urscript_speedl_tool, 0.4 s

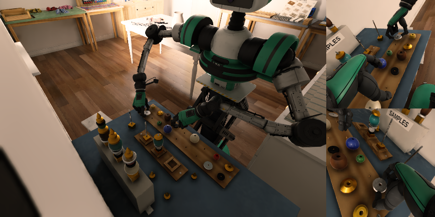R -95 683 734, 25 96 -8, -22 -3 -97, 23, tips 17 20 107, 17 71 107, 6 45 62, -10 43 56, -22 42 51. L 108 623 602, -2 96 27, 100 1 6, 77, tips 15 -2 124, 24 -92 125, 6 -96 125, -10 -40 66, -21 -39 60. Base. Camera 702, 0 66 76, 100 -1 0

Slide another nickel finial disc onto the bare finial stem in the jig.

speedl(in_tool([0.069, 0.136, -0.139, -0.16, -0.02, 0.57]), a=5) # right
rq_move(235) # right
set_thumb([0.001, -0.006, 0.002]) # right
set_index([0.000, 0.006, 0.002]) # right
set_middle([0.000, 0.000, 0.000]) # right
set_ring([0.000, 0.000, 0.000]) # right
set_little([0.000, 0.000, 0.000]) # right
speedl(in_tool([0.000, 0.000, 0.000, 0.00, 0.00, 0.00]), a=5) # left
rq_move(113) # left
set_thumb([0.000, -0.023, 0.000]) # left
set_index([0.000, 0.024, -0.001]) # left
set_middle([0.000, 0.025, 0.000]) # left
set_ring([0.000, 0.000, 0.000]) # left
set_little([0.000, 0.000, 0.000]) # left
set_base([0.000, 0.000, 0.000])
